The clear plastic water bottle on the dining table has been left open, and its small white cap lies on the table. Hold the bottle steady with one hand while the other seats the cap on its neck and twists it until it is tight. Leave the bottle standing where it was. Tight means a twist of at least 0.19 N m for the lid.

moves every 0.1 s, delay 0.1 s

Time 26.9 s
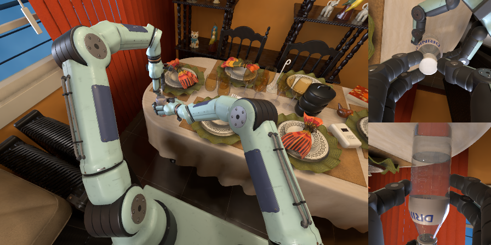C551 R465669426441542569424500435053t500462676i515538678m485537678e544581323 L464644427500600500476500403018t500522676i515481677m485482677e435549346

L500502500500545500500
L500502500500545500500
L499502500500545500500i500519492
L500502501500545500500
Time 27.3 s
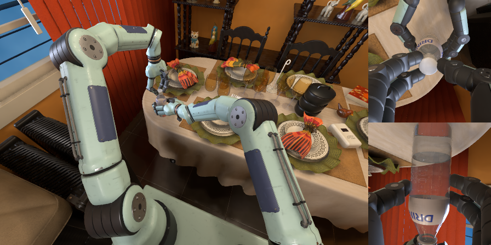C551 R465669426441542569424500435053t500462676i515538678m485537678e544581323 L464644427500600500423500436018t500522676i515481677m485482677e433550347

L500502501500545500500e490509504
L500502500500546501500
L500502500500545501500
L501502500500545500500
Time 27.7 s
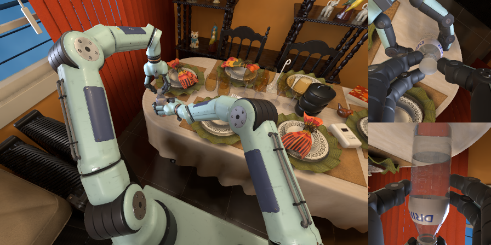C551 R465668426441542569424500435053t500462676i515538678m485537678e544581323 L464644427500600500400500494018t500522676i515481677m485482677e430552348

L501502501500543500500
L500502501500536500500
L500502500500527500500
L500502500500515500500
